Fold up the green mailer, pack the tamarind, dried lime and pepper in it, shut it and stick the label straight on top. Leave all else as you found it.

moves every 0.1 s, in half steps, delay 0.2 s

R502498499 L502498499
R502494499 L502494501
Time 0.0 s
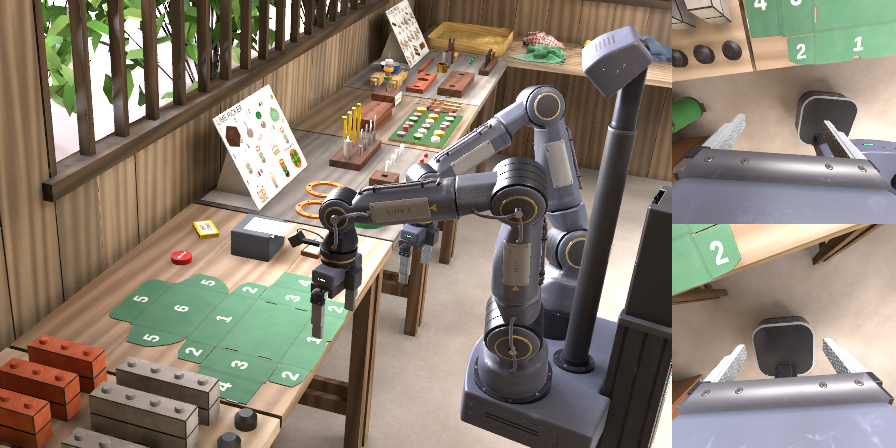C525 R559731688500600500551500586110e623631707 L510709592500600500551500586110e583629573

R502484499e500486500 L502484501e500486500
R502470501e498468501 L502468501e500468500
R502456501e500456500 L502454499e500456500
R502446501e504454501 L502446499e502454499
R502446499e504456501 L502446499e502456499
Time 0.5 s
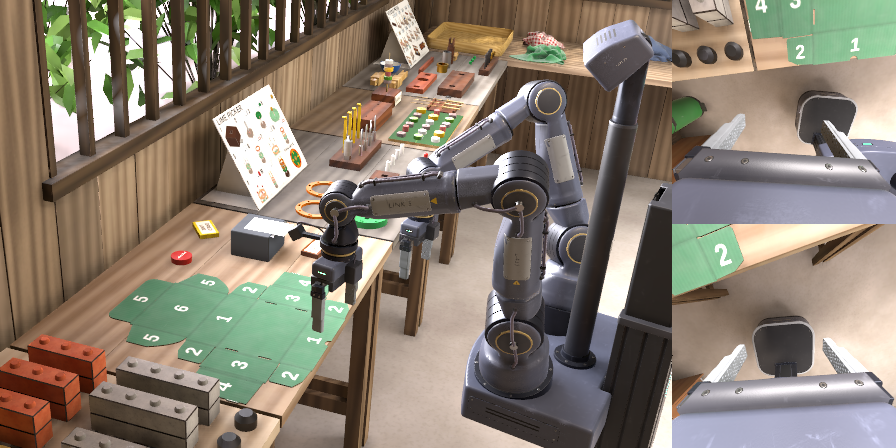C525 R559724688500600500551500586110e623626707 L510701592500600500551500586110e583624573

R502452499e502456499 L502452501e500456500
R502456499e500456500 L502454501e500458500
R502456499e500458500 L502456499e500458500
R502458501e500460500 L504458499e500458500
R502458501e500458500 L504458499e500458500
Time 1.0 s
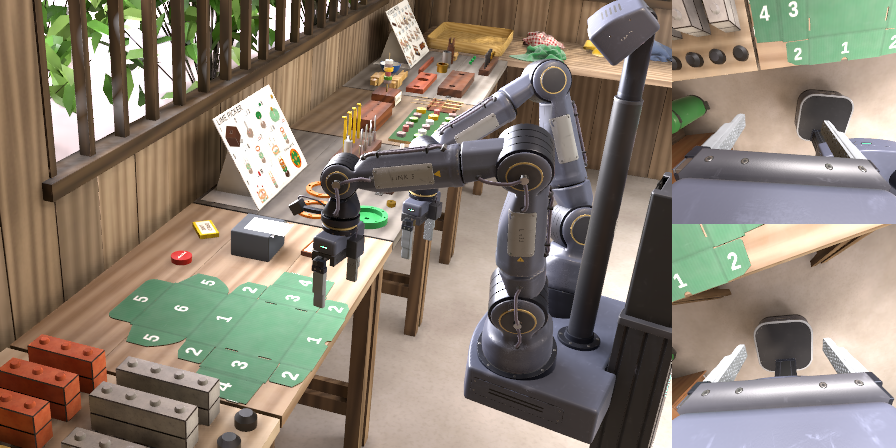C525 R559712688500600500551500586110e624614707 L510690592500600500551500586110e583612573

R502458499e500458500 L502458501e500458500
R502458499e498458501 L502458499e498458501
R502464499e496458501 L502462499e498458501
R502474501e492462500 L502472499e496460501
L502486501
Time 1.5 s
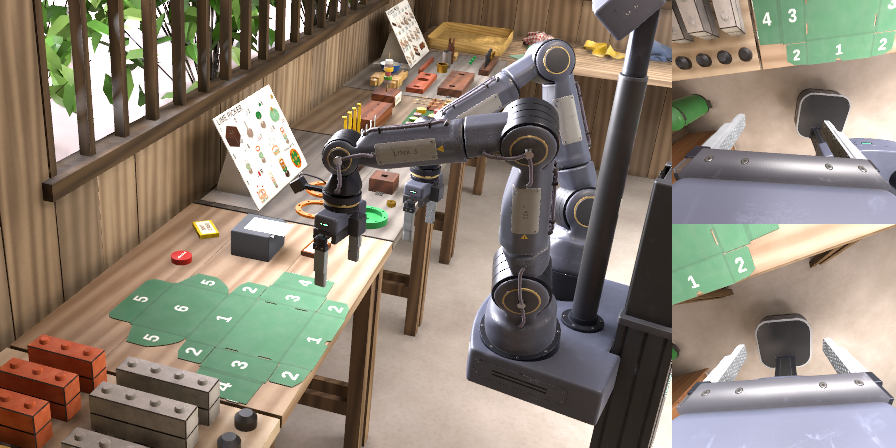C525 R559702688500600500551500586110e624603707 L510680592500600500551500586110e583601573

hold
hold
hold
hold
B501500500
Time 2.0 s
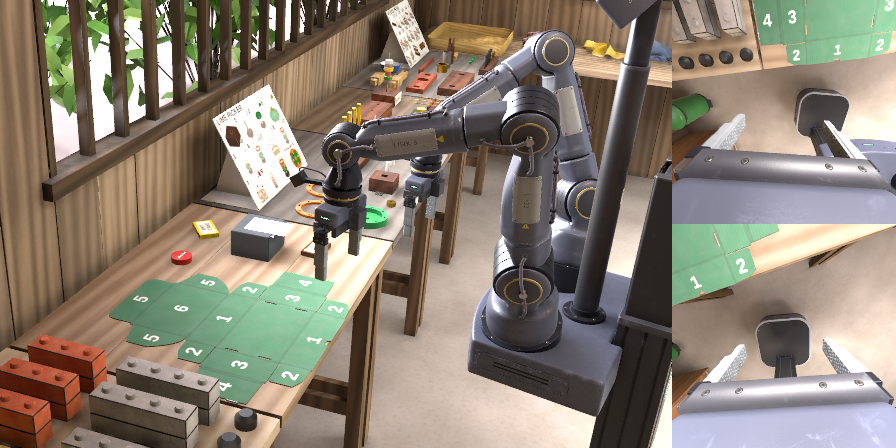C525 R559700688500600500551500586110e623601707 L510678592500600500551500586110e583598573

B507504502
R502498499 B519510506
B532517511
B543523515
B550527517
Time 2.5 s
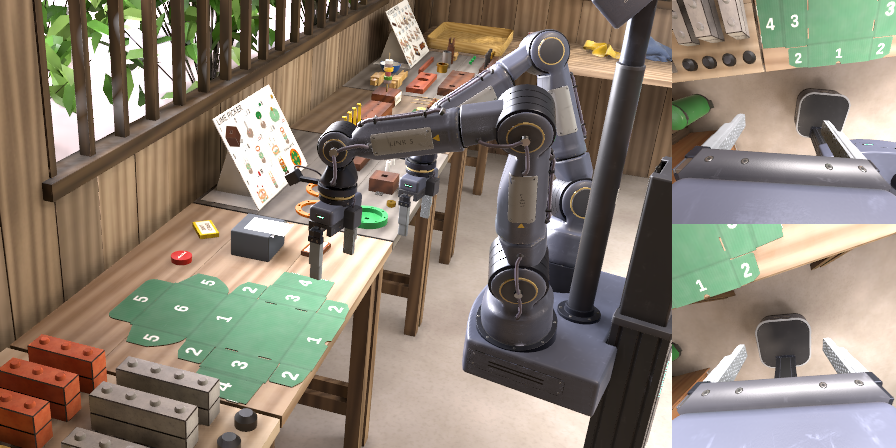C525 R551700687500600500549500587110e614600707 L503678591500600500549500587110e576598572

B553528518
B552528517
B545524515
B535519512
B523512508
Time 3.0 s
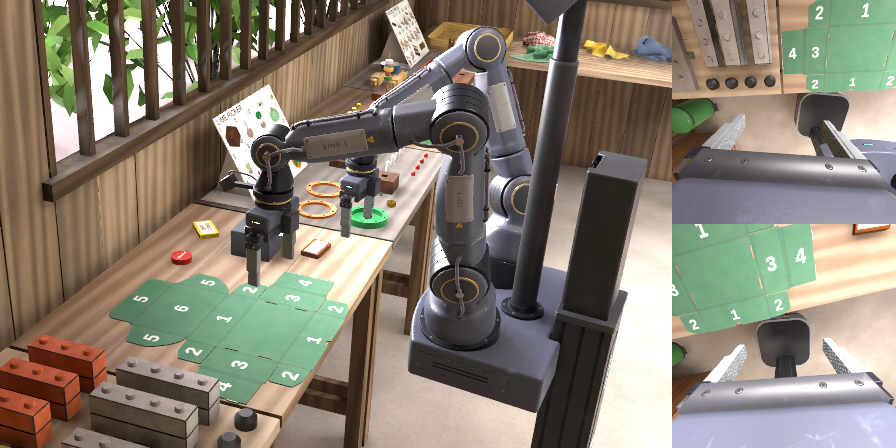C525 R517700682500600500544500590110e580601706 L475678583501600500544500590110e550598570

hold
hold
hold
hold
hold
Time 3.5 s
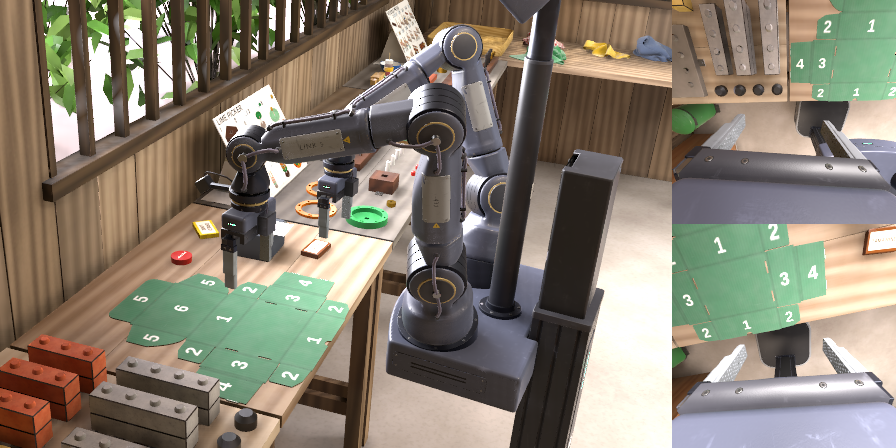C525 R511700681500600500543500590110e573600706 L471678582500600500543500590110e545598569

hold
hold
hold
E493504
E475516
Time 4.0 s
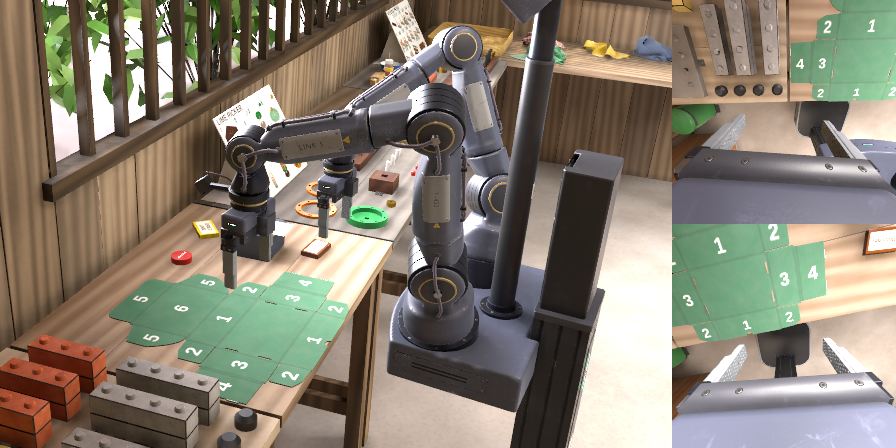C525 R510700681500600500543500590110e572600706 L470678582500600500543500590110e544598569

E456527
E451530
hold
hold
hold
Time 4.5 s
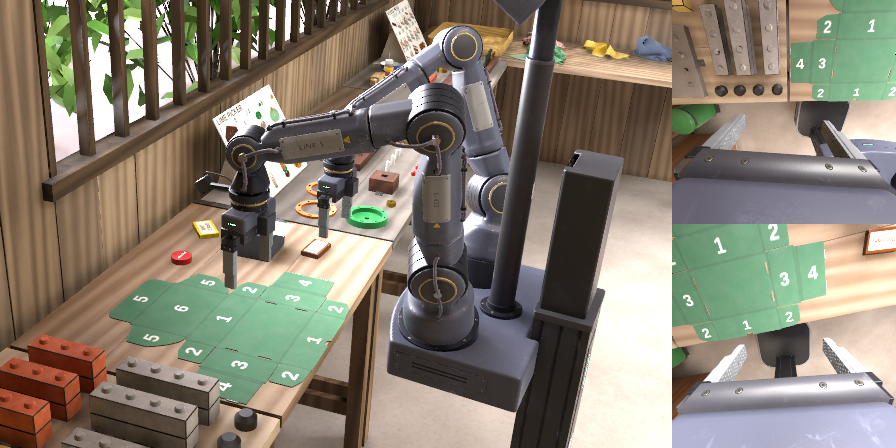C525 R510700681500600500543500590110e572600706 L470678582500600500543500590110e544598569

hold
hold
hold
hold
R508526514500498500460 L513538517500498500460
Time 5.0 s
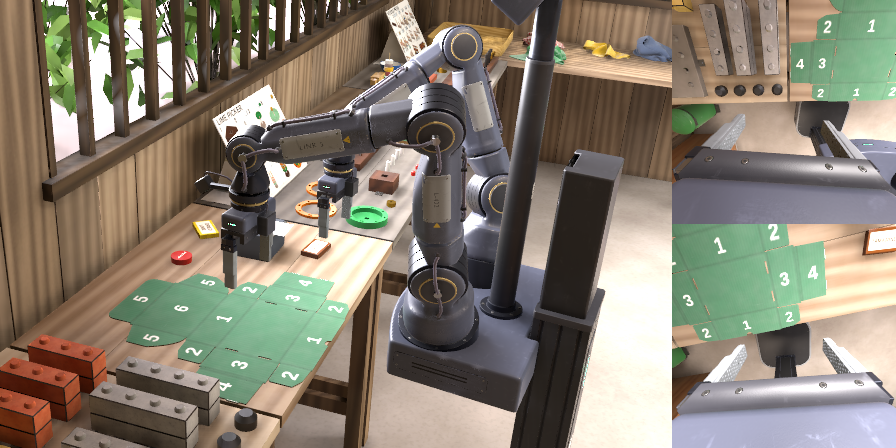C525 R510700681500600500543500590110e572600706 L470678582500600500543500590110e544598569

R513552527500494500460 L523576532500496500460
R517566534500494500460 L528596541500494500460
R517562532500494500460 L528594539500494500500
R517564532500494500460 L529594538500494500460
R517564532500494500460 L528594539501494502460
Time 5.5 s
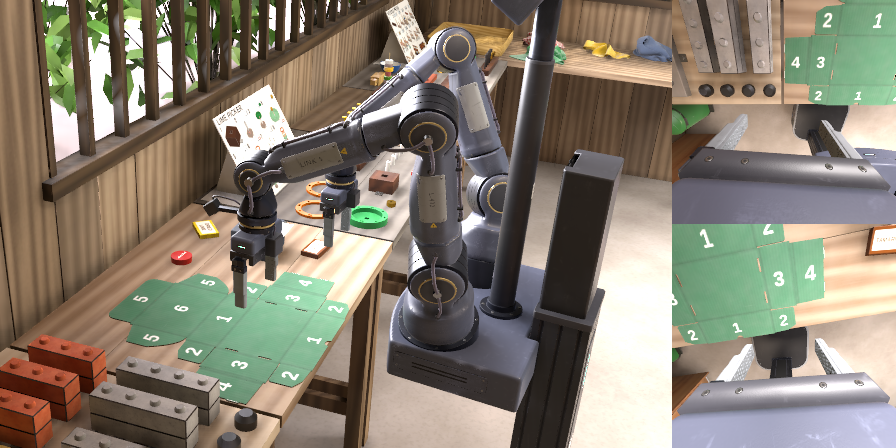C525 R513712687500600500539500592073e568603708 L474696589501600500540500592089e540599569

R514564531501494502460 L527592537501494502460
R514566531501494502460 L529594538500496500460
R514566525500496500470 L527594537500496500460
R512570519500496500500 L524596536500494500469
R507570512 L519596527
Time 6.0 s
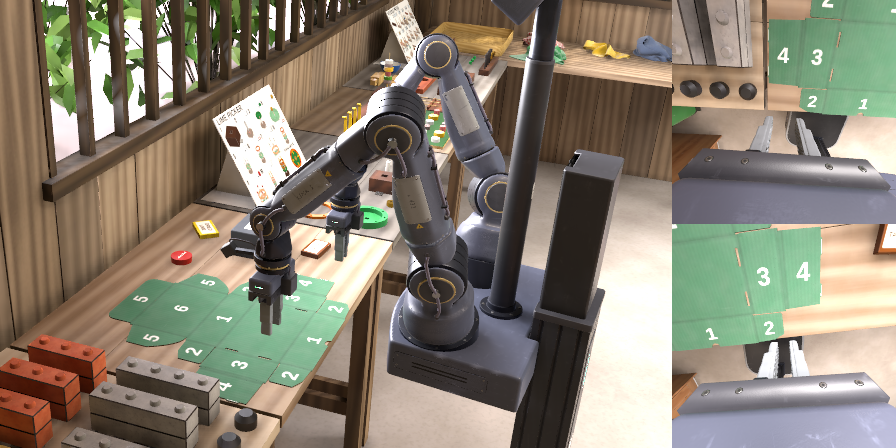C525 R516730695500600500534500594001e559608710 L481721599501600500535500594017e525603573

R505570509 L515600518501498502500
R504570505 L510602509
R503566501 L506594504
R502542499 L503562501
R502514499
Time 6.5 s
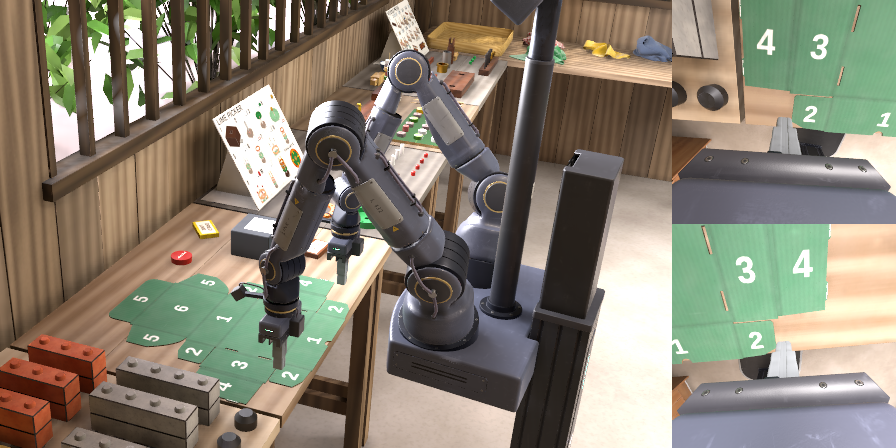C525 R517749697500600500533500594000e545618709 L484748603500600500533500594000e501615585

hold
hold
hold
hold
hold
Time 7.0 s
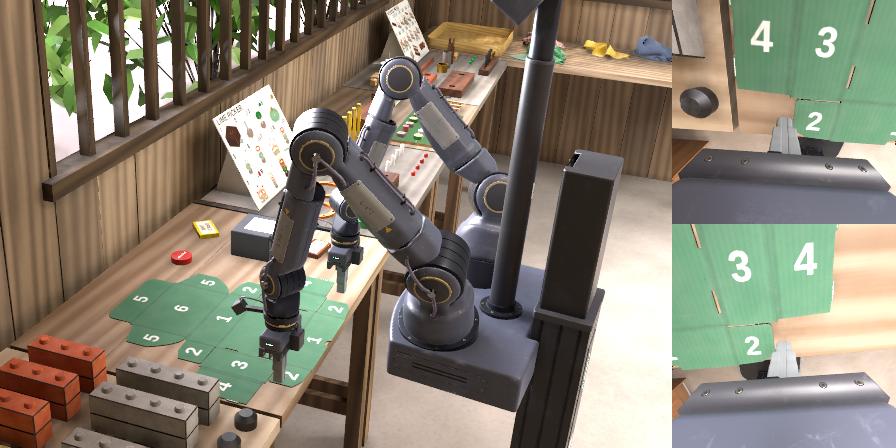C525 R517751697500600500533500594000e543619708 L484751603500600500533500594000e499617587

R503496501
hold
hold
hold
R500516500 L500514500
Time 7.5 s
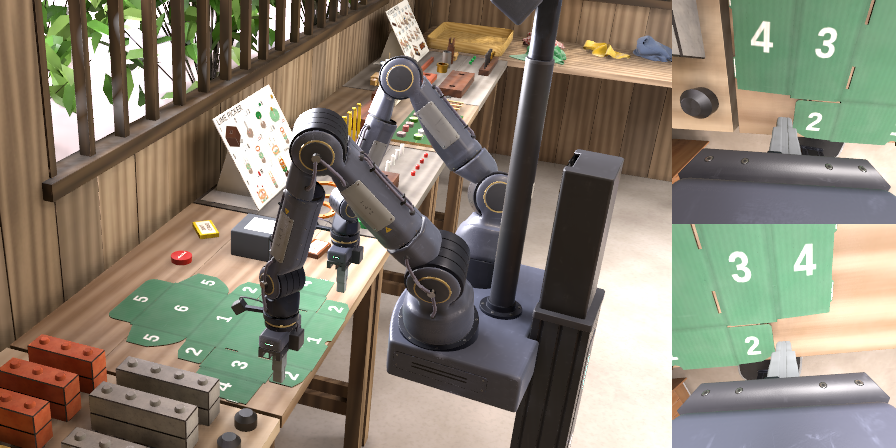C525 R517750697500600500533500594000e544619708 L484751603500600500533500594000e499616587

R500534500500498500500 L500530500
R500536500 L500532500
R502524499 L502524499500498500500
R502510499 L503512501
L503504501500500500500
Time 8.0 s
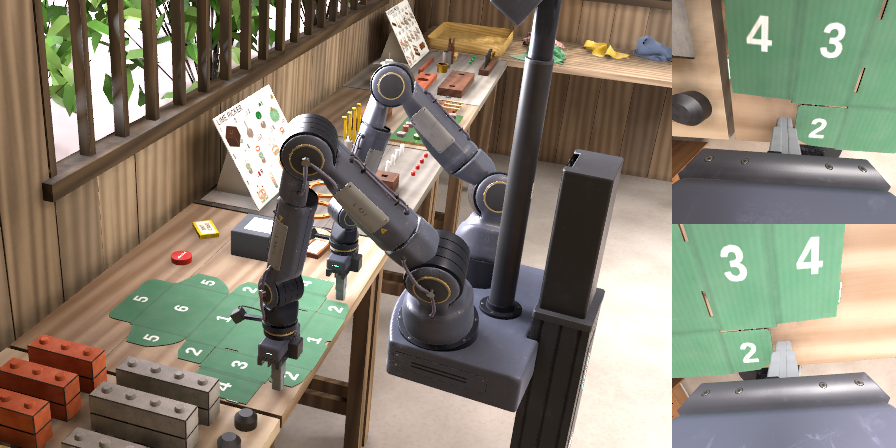C525 R517756697500600500532500595000e539623707 L484756603500600500533500594000e494621591

hold
hold
R501504497 L503500503
R500502496 L504500505
R499502492 L505500509
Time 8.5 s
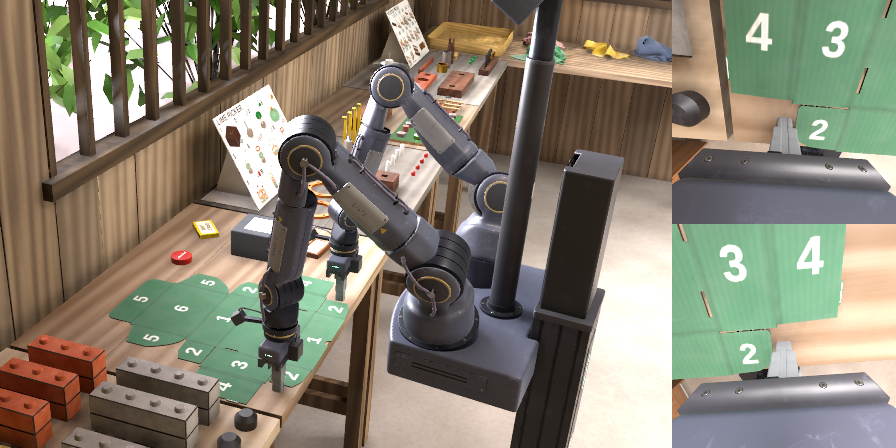C525 R517756697500600500532500595000e539623706 L484757603500600500533500595000e494621591

R498504488 L506500511
R497504486 L506500511
R496502484 L505498509
R499494485 L505492507
R501486491 L503484503
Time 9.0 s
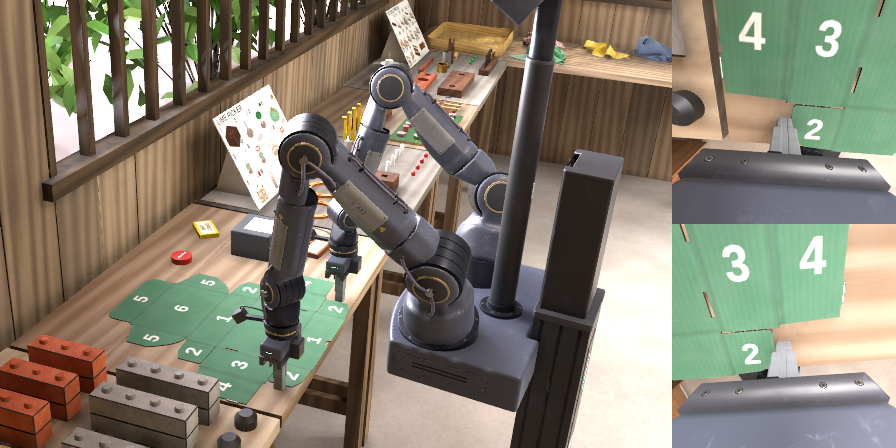C525 R516756695500600501533499594000e538623705 L485756605500600500533500595000e494621594

R500486494 L502484506
R499492496 L504492509
R504498511 L508498521
R510498526 L514498536
R514498536 L517498545
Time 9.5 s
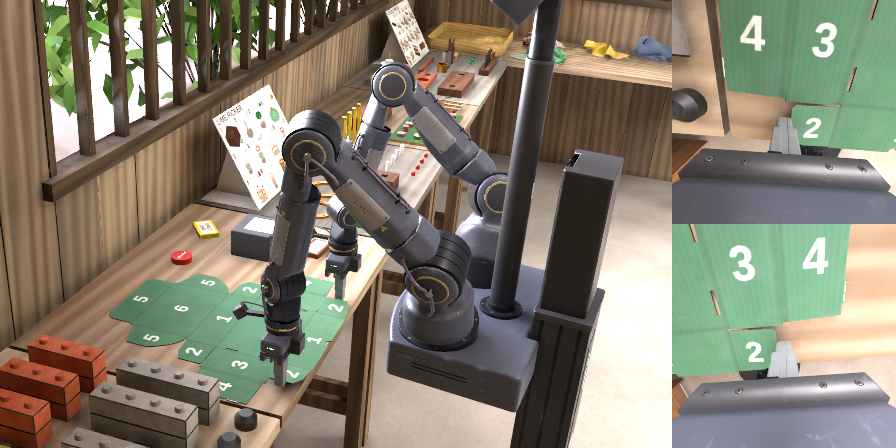C525 R516755696500600501532499595000e540622705 L485754606500600499532501595000e496619594

R513498534 L517498545
R509498518 L511498530
R503496503 L508496514
R498478490 L506480511
R495458482 L506458517
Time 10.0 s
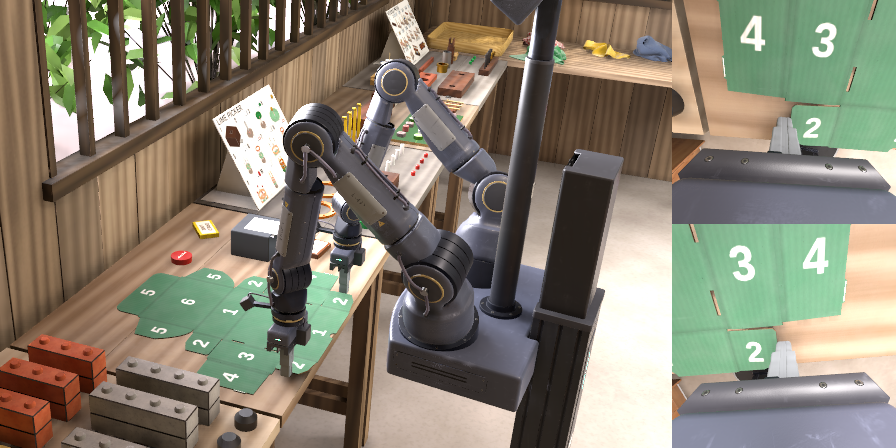C525 R519755703500600501533499595000e542622711 L488754613500600499532501595000e497619601

R491444471 L511444530
R489448466 L513448534e534470470
R497476486 L504478511
R506508517 L495510481
R512530532 L490530468
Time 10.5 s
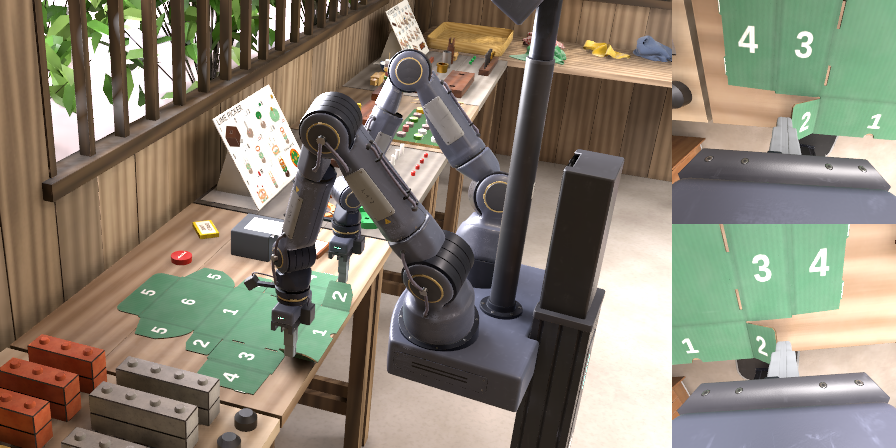C525 R518745699500600501532499595000e549615710 L489745617500600499533501595000e504612595

R513538527 L492536473
R508538514 L497538486
R502534499 L502534499
R497516486 L507516512
R494494479 L510496522
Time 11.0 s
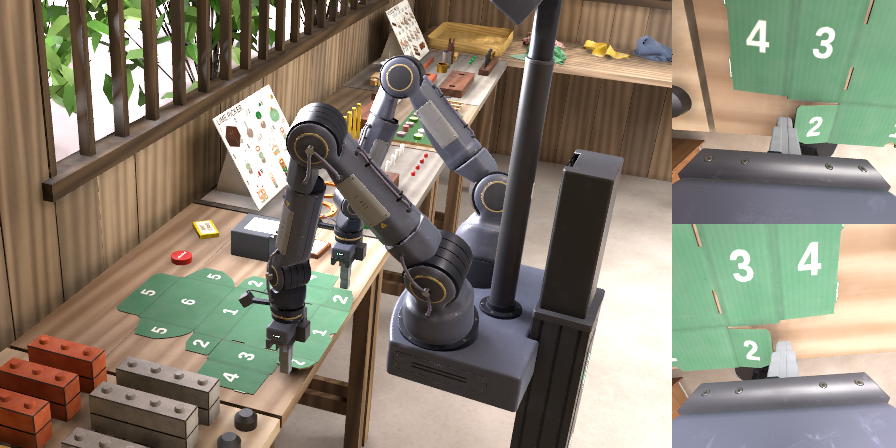C525 R519754703500600500532500595000e543621712 L487754613500600500533500595000e497618598

R493472475e514486497 L512472525
R490460468498500501500e523478498 L512458532
R487454456e522476490 L515454544
R484458446 L517460551
R481470439 L520470559
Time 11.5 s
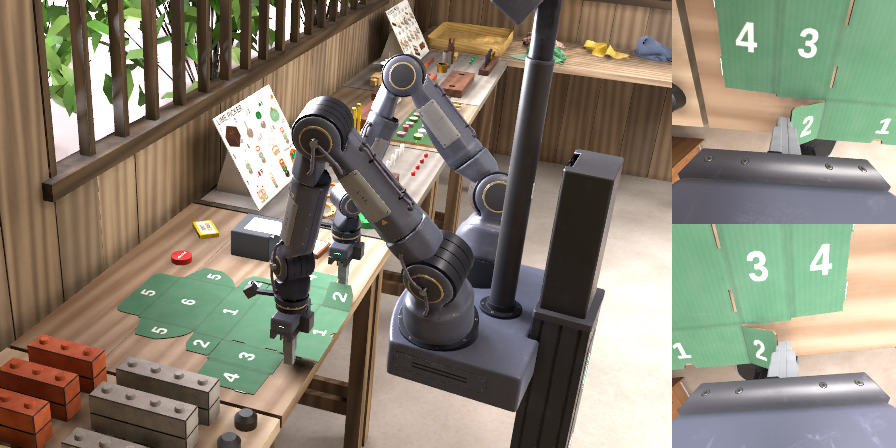C525 R517747698501600500533499595000e547617710 L489746618500600499533501595000e502613599

R480480441 L522480558502500499500
R482494441494500502500 L523492560507500497500
R482510443489500504500 L521510556511500496500
R485530450485500506500 L519530550516500496500
R486544458483500506500 L517544545516500496500
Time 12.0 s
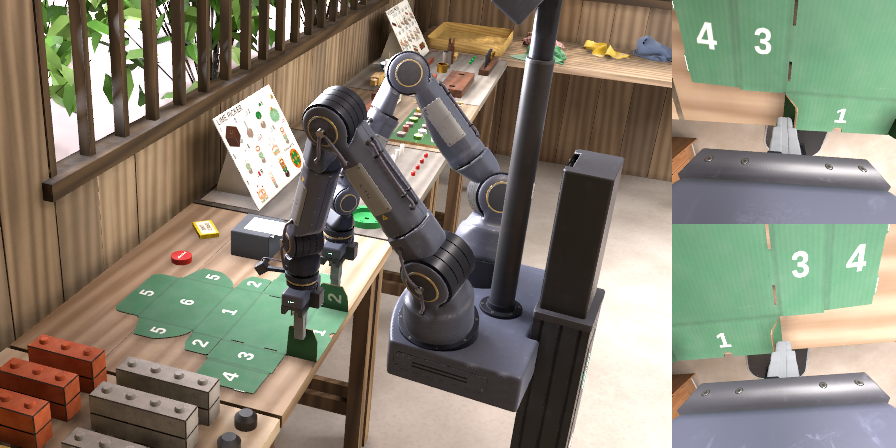C525 R511744681499600495532505594000e545616703 L495744635502600505533495594000e504612604

R491550471487500505500 L513550529513500495500
R496546484493500503500 L508546514509500496500
R500532494496500501500 L503530503
R502516499 L502514499
hold
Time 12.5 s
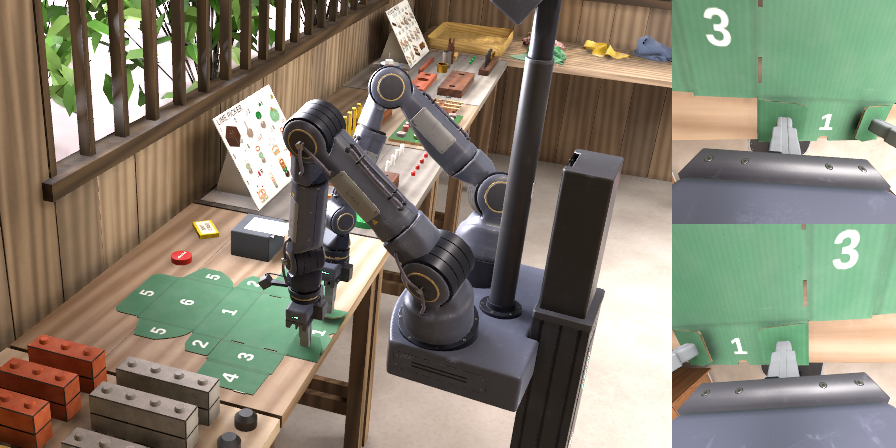C525 R509754676496599487532514594000e536625703 L497754640505599513532486594000e496621611

L502504499
hold
hold
hold
R503500503 L501498497
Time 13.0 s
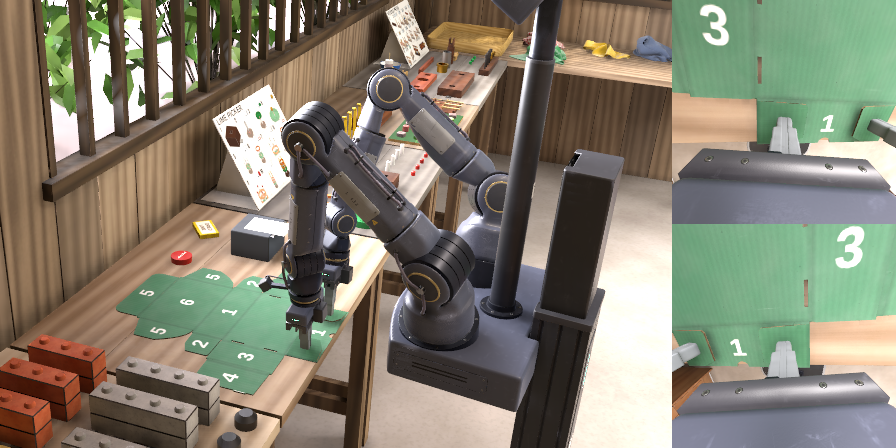C525 R509754676496599486532514594000e536625704 L497755640505599514532486594000e496621611

R505476509504500499500 L499474492494500502500
R510448520509500496500 L495446482491500504500
R514434531514500497500 L493432471487500505500
R518434540516500496500 L488436457485500506500
R516436541513500495500 L485438456487500505500
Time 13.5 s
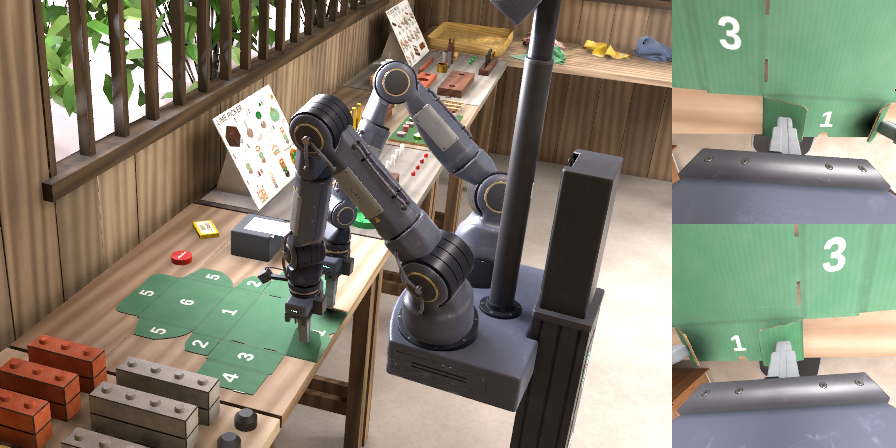C525 R511746679497600492533509594000e543618704 L496746637503600508533492594000e503614606

R512444543511500496500 L482444460490500502500
R502470561 L464470451494500500500
R491502583 L442502443496500501500
R484518598 L428518435
R483520596 L429518437
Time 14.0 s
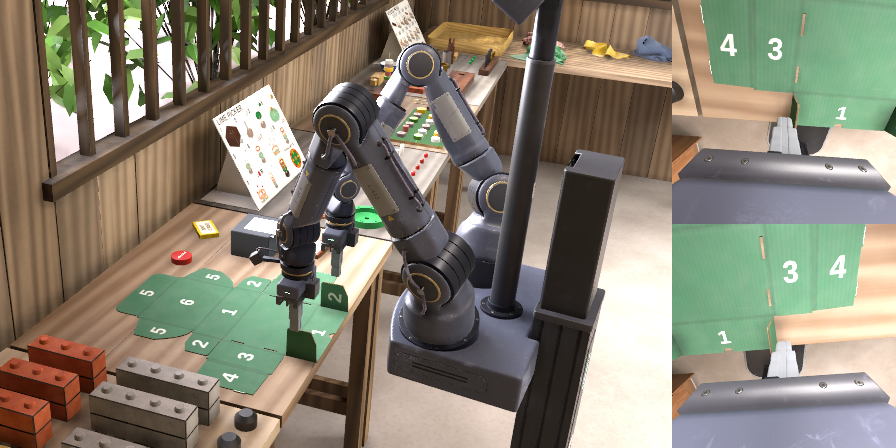C525 R512736695500600500533500595000e552612710 L487736624500600500533500595000e508609594

R484522594 L429522437e466532455
R482526593 L427526438e463538459
R477534590 L426534440e459542466
R475538587 L428536446e458544475
R474540589 L427540449
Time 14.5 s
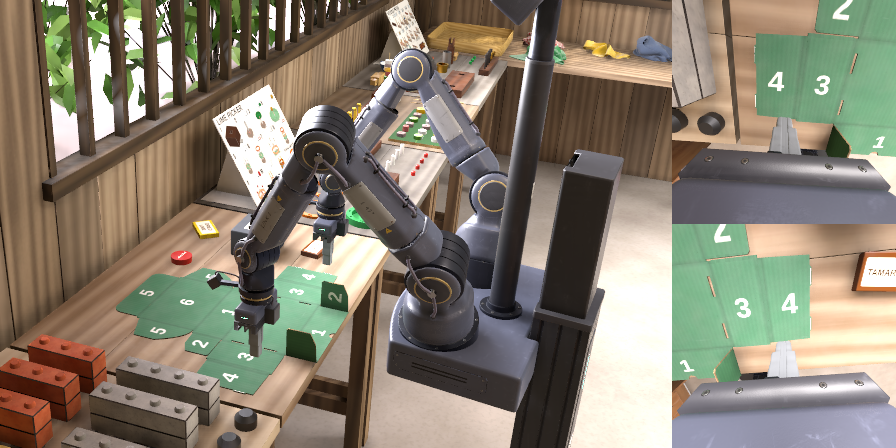C525 R506743719500600499533501595000e551620724 L468743608500600500533500594000e499617584

R476538582 L430538452
R487524550 L459522471
L487506488
hold
hold
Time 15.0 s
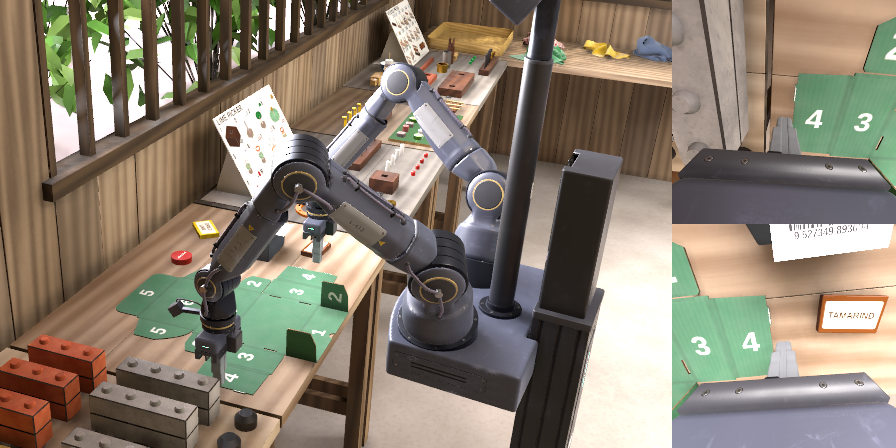C525 R501751735500600499533501595000e549629732 L454751599501600500533500594000e492626579

hold
hold
R497518497 L503518501
R492536495500498500500 L503536503
R493534492 L502536506500498500500
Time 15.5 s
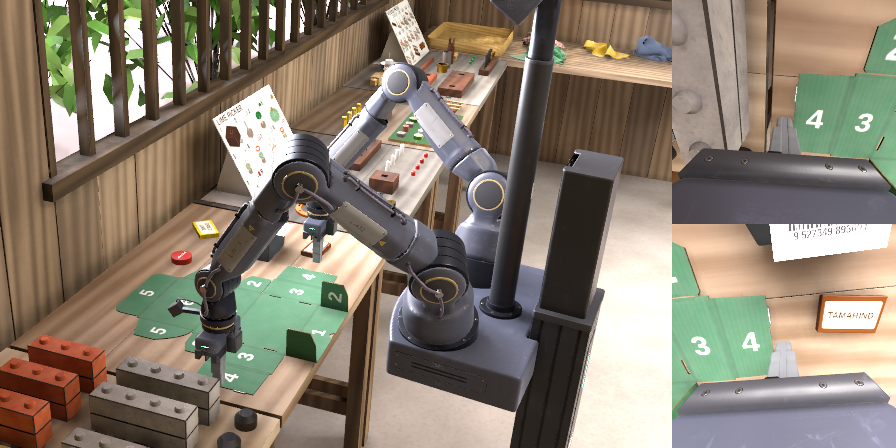C525 R501752735500600500533500595000e548630732 L454752599500600500533500595000e491627579

R497518493 L503518507
R499504492 L505504507
R498500490 L505500509
R498492490500500500500e502498499 L504490509
R499480492e509492501 L503478507
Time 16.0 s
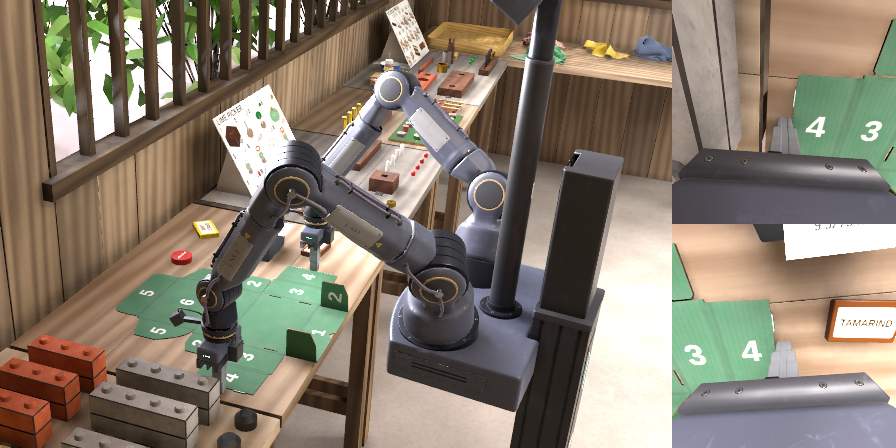C525 R500756733500600500532500595000e544633731 L455757600500600500532500595000e489630582

R501464491 L505464509
R499454485 L509454514
R495448476 L510448522
R490446468 L512446532
R486450458 L515450544
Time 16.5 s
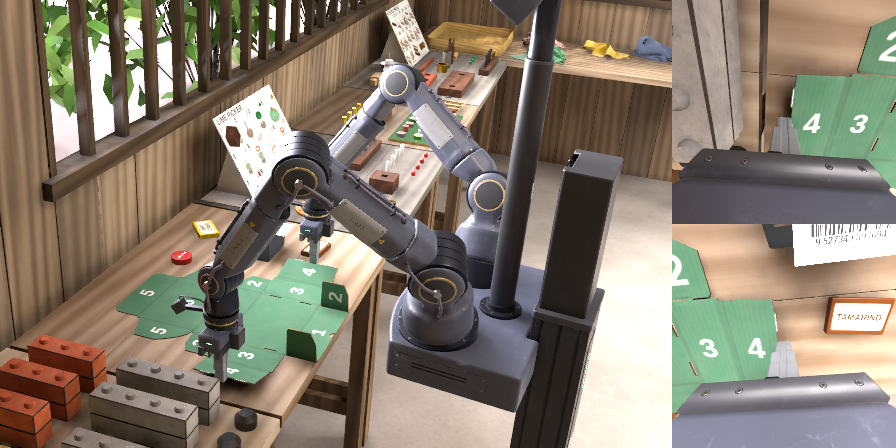C525 R499746730500600501532499595000e548628730 L456746603500600499532501595000e494623582

R485456450 L517458551
R483468444 L519466555
R485478448 L519478549
R498502488 L506502511
R514522531 L490522469
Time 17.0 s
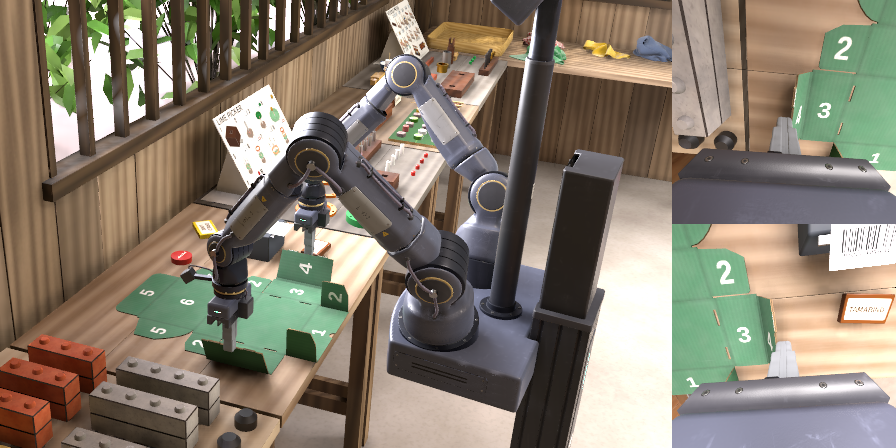C525 R495738719500600500532500595000e549622723 L459738614500600499532501595000e499617586

R521534556 L484536446
R521532554 L484534446
R515524550 L482526453
R506512545 L478512464
R480480531 L465480488
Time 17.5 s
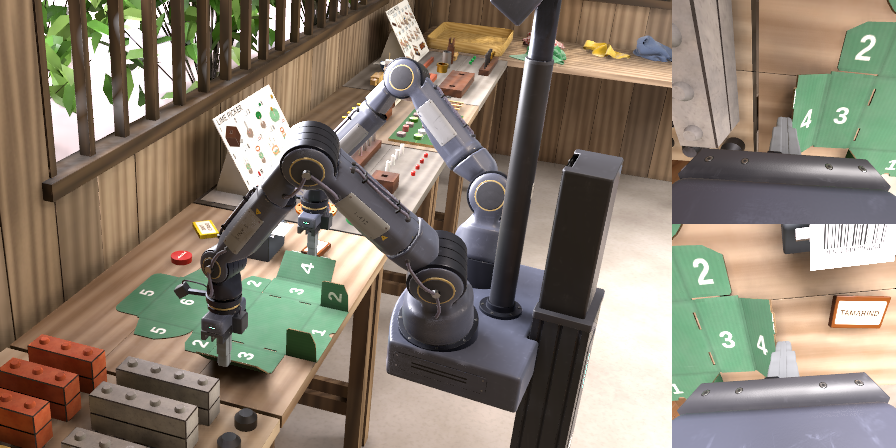C525 R499745732500600500532500595000e549626729 L455745602500600500532500595000e495622581

R451452519 L450452515
R420450498 L438450549
R400470480 L436470578
R391500462 L438498596
R404528451 L452526598
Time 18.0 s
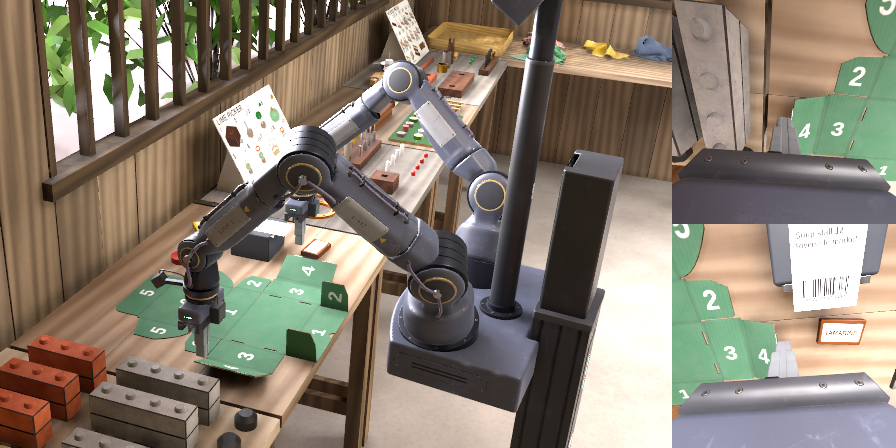C525 R484737733500600500532500595000e545630728 L442737610500600500532500595000e492624584

R435560448 L478558583
R465574453 L501574559
R489554470 L510554532
R498518490 L506518511
hold
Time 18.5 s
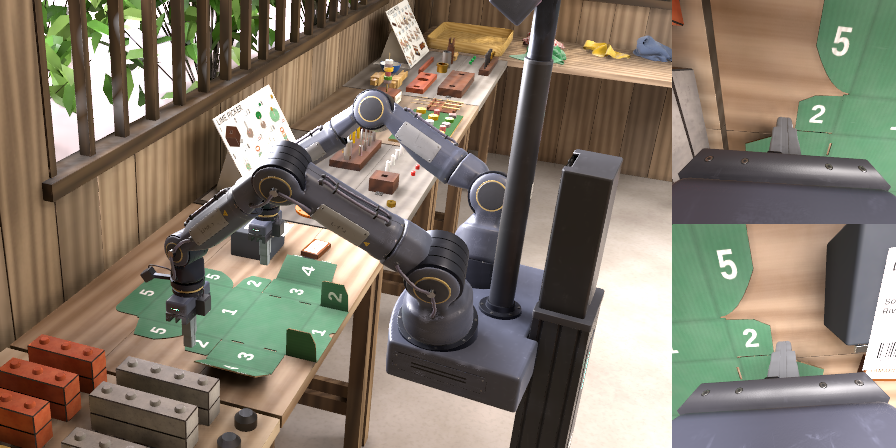C525 R468750722501600500532500595000e531644721 L436750628501600499532500595000e483637598

R503500501 L502498499
R500504500 L500502500
R501520497 L501520502
R501534497 L504536505e484530502
R500532496 L505532507e485528501
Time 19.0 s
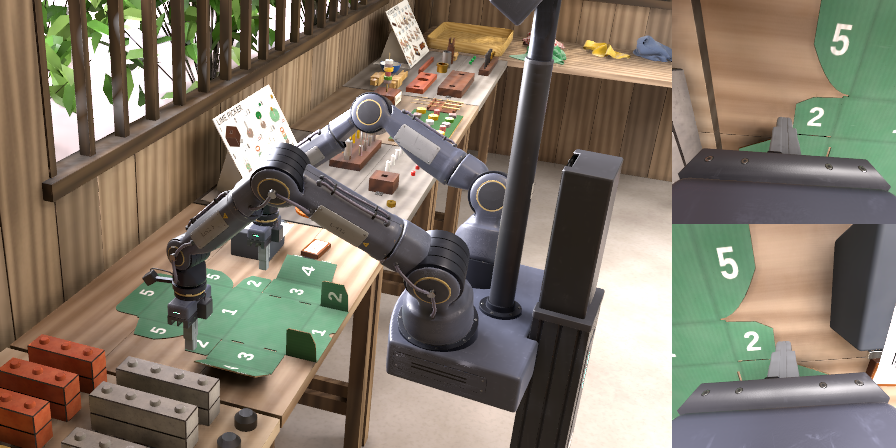C525 R468752722500600500532500595000e530645721 L436752628500600500532500595000e483638598

R500518494 L503516507e491516505
R499504492 L505504509e497506508
R498502490 L505500509e498504507
R498494488 L505492507e501498504
R498482488 L505480507e504492500
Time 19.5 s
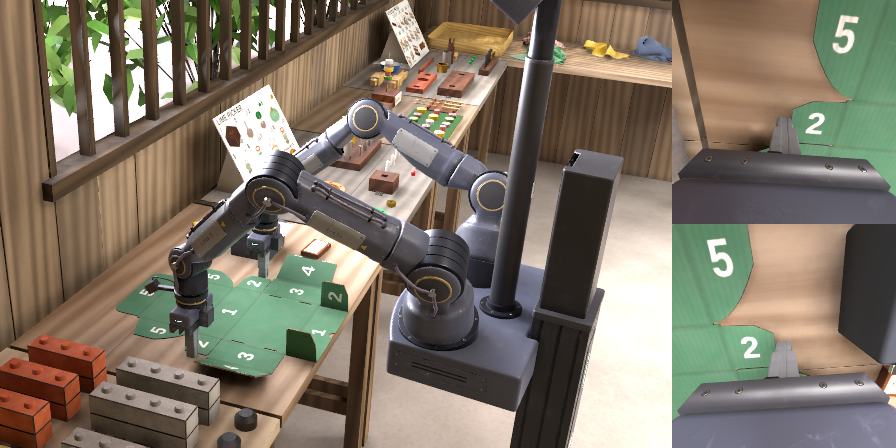C525 R467756721500600501532499595000e529648720 L437757630500600499532501595000e481641599

R498464488 L506462511e511480500
R497450482 L509450518e515472501
R493444471 L511444530e517470506
R491446465 L513448534e516474509
R499474485 L507474512e506490500
